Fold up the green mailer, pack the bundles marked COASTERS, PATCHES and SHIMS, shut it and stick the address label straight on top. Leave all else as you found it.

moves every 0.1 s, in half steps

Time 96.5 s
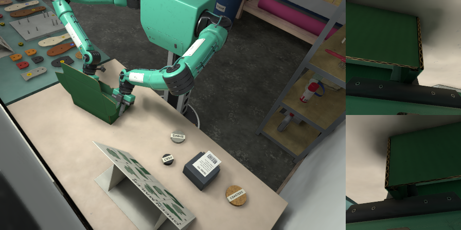C550 R399740483476588460586500449025e364643568 L452739452475588458586500449009e519641419

R499532498
hold
R494530499495502509500
R488528501500502520500e505536483
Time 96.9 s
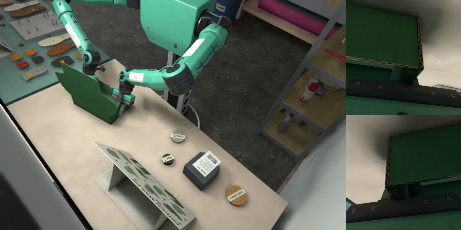C550 R399740483477589460586500449030e364643569 L452739452475588458586500449009e519641419

R485528504504502528500e506542478 L498508501497500502521
R487526503503502523500e505538481
Re505530486
R496526498495502509500
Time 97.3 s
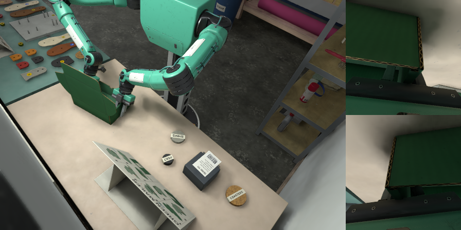C550 R398740484468588465586511450030e365646567 L451739452475587459586500449030e520641419

R496524498493502508500 L500506500
R499512496490502500500 L500498497
R503496495485502494500 L502488496
R503476495485502494500 L502474496
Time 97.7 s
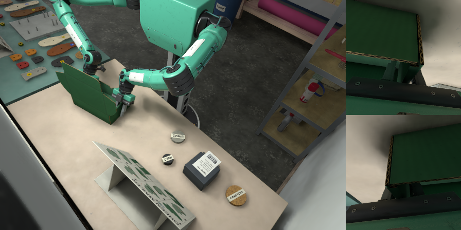C550 R398739483473588461586504449030e364646570 L451737451475587458586500449030e520640419

R505462496489502496500 L503468500498498501500
R504468499493502498500 L502476503
hold
hold
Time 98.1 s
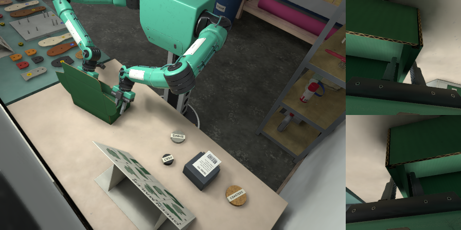C550 R399734483474587457586500448030e364644574 L451733451475587458586500449030e521637418

hold
hold
L504500499e496494501
L507502499e498496501
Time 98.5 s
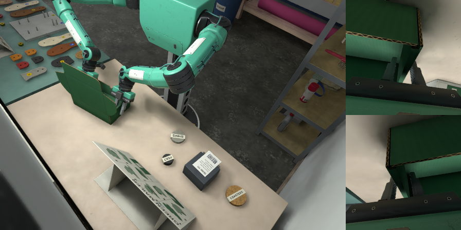C550 R399734483474587457586500448030e364644574 L451733451475587457586500449030e520637418

R501500502
hold
hold
hold
R513460520e498478517 L513460520
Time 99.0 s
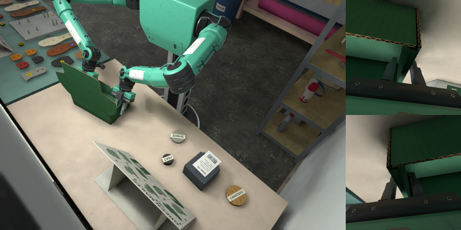C550 R399734483474587457586500448030e364644574 L452733451475587457586500449030e520636418

R524424537e497460535 L526424536
R522414544503496500500 L542418534502496499500
R511430540509490498510 L554440516506490498540
R494448528514482499500 L567464491512482499540
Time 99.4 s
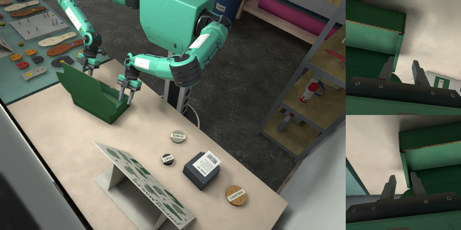C550 R402718492476588459587501451034e364636584 L460718457477588458588501452040e525627417

R480464520519476498500 L581484470517474499540e587492468
R474472518522474496500 L591498457517470499528e601494467
R470474521522472496500 L594500454519468498500e613500470
R469476522522472496500 L595502456519468498500e618502476
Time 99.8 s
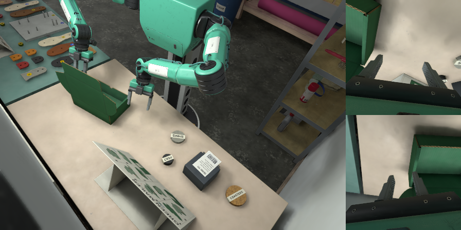C550 R395711496487594470596504472040e365630593 L480717447486594468597505475090e547626409

R468476520523472497500 L597504455519468498500e626502483
R466474519523470497500 L597502452519468498500e631500492
R469476519523470497500 L597502452520468497500e631500502
R469476519523472497500 L595502456520470497500
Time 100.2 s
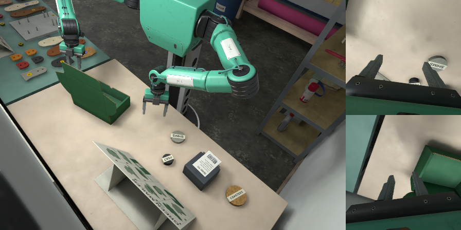C550 R389706500494598482600504492040e366627596 L498717438493597478600506497090e575626407

R468474520523472497500 L595504456519470498500
R468476520522470496500 L594502454518470496500
R471476518520472497500 L594502454518468496500e614504535
R481484512514482499500 L595502453519468498500e613504544
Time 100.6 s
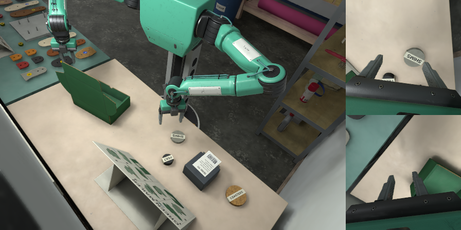C550 R381700504500600499599500515040e366624595 L521718427499600493597503523090e603628413

L588502457519470498500
L556500474512482499500
L519500492
hold
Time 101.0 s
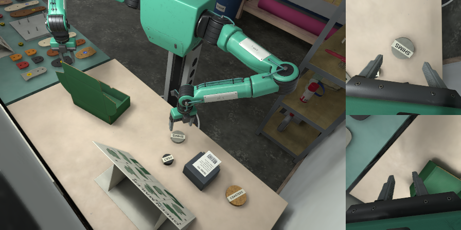C550 R381700505499600500599501517040e366624594 L531718422500600500594500534090e617629420

hold
L500498503
hold
R502496503
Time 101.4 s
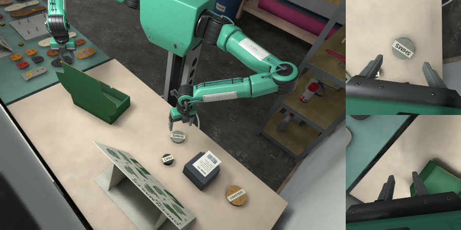C550 R381700505499600500599500517040e366624594 L531718422500600500594500534090e617629420

L500496503
hold
hold
hold
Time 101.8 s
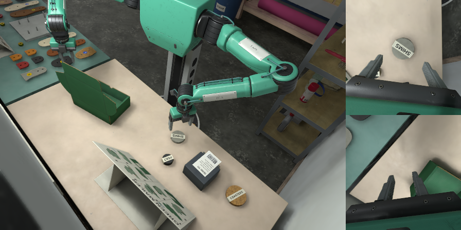C550 R381700505499600500599501516040e366624594 L530718422500600500594500534090e617629420

L501536502
L501572502e480540488
Re500492497 L500582503e479546486
Re501488494 L500574503e477536487
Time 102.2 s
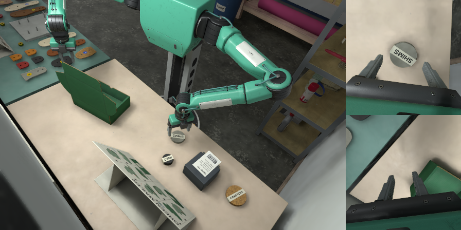C550 R381700505499600500599501516040e366623594 L530730422501600500594499534090e614635418

L501560502e479522489
L502548503
L501526502
hold
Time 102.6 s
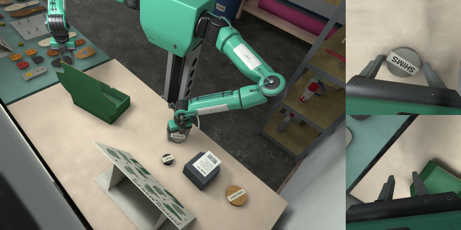C550 R381700505499600500599501517040e366623594 L530741422500600500594500534090e610639416

hold
L501498502500500500479
hold
hold
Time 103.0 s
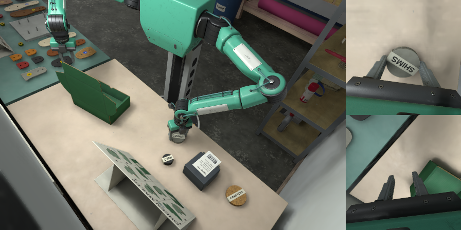C550 R381700505499600500599501516040e366623594 L530741422500600500594500534071e610639416

L501500502500500500497
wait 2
L501454502
L498408501
L492396506
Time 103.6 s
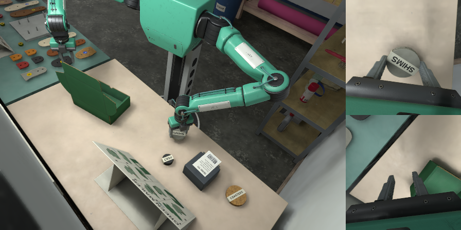C550 R381700505499600500599500516040e366623594 L530734422500600500594499534071e614636418

L483410511e501468502
L462434520e470468485
Re499504498 L441458531
L422478543
